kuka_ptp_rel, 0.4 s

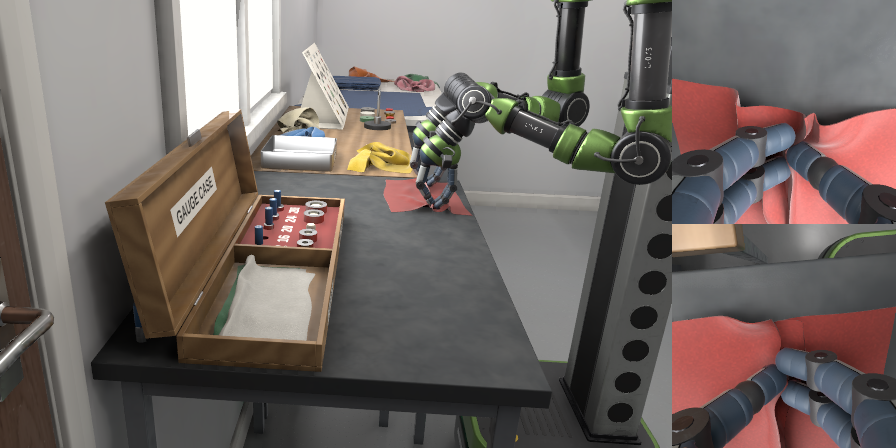R joints -29 -14 120 -18 -71 -151, 396 -82 20, -2 0 -100, -100 -1 2, 0, tips 0 -7 146, 12 4 146, -12 5 147. L joints -29 -16 121 -20 -71 -150, 390 88 19, -1 0 -100, 100 1 -1, 0, tips 0 10 147, 12 -2 147, -12 -2 147. Torso joints 678. Base. Camera 551 1400 464, 5 -93 -36, -100 -6 3

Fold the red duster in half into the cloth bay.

R: PTP_REL {A1 0.08, A2 0.28, A3 0.73, A4 0.15, A5 -0.94, A6 -0.41}
L: PTP_REL {A1 0.13, A2 0.29, A3 0.87, A4 0.20, A5 -1.05, A6 -0.53}
